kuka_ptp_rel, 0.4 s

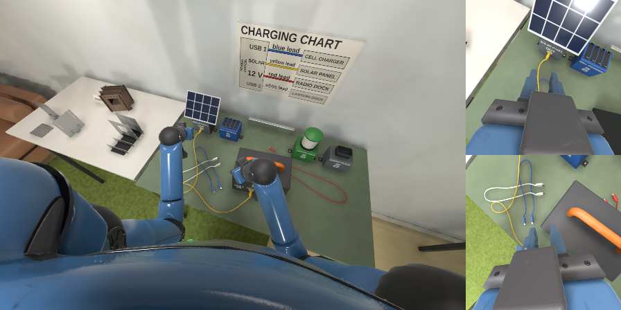R joints -37 2 131 3 -101 -4, 410 46 219, 39 35 -85, 68 -74 1, 28. L joints 12 5 116 2 -75 -4, 590 315 198, 71 12 -70, 14 -99 -2, 28. Torso joints 770. Base. Camera 97 12 830, 53 9 -84, 17 -99 0

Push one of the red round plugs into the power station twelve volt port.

R: PTP_REL {A1 14.81, A2 12.28, A3 -7.84, A4 10.50, A5 -8.48, A6 -15.15}
L: PTP_REL {A1 -0.05, A2 -0.12, A3 0.26, A4 -0.05, A5 -0.08, A6 0.03}
